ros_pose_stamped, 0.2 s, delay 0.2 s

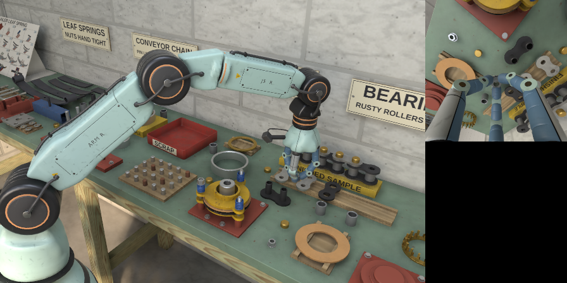R 479 -375 129, -1 0 -100, 99 12 -1, 12, tips 0 -14 146, 14 4 146, -11 7 146. Base. Camera -337 -685 707, 71 51 -49, 59 -81 0
pose: {position: {x: 0.4792, y: -0.3754, z: 0.1294}, orientation: {x: -0.664, y: -0.748, z: 0.000, w: 0.004}}
gripper: {position: 0.0116}
thumb: {thumb_x: 0.0000, thumb_y: -0.0139, thumb_z: 0.1463}
index: {index_x: 0.0140, index_y: 0.0041, index_z: 0.1461}
middle: {middle_x: -0.0105, middle_y: 0.0073, middle_z: 0.1457}
base: {forward: 0.0000, left: 0.0000, turn_left: 0.000}

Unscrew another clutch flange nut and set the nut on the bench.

pose: {position: {x: 0.4809, y: -0.3817, z: 0.0686}, orientation: {x: -0.918, y: -0.395, z: 0.003, w: 0.002}}
gripper: {position: 0.0000}
thumb: {thumb_x: 0.0000, thumb_y: -0.0008, thumb_z: 0.1395}
index: {index_x: -0.0030, index_y: -0.0038, index_z: 0.1362}
middle: {middle_x: 0.0024, middle_y: -0.0027, middle_z: 0.1377}
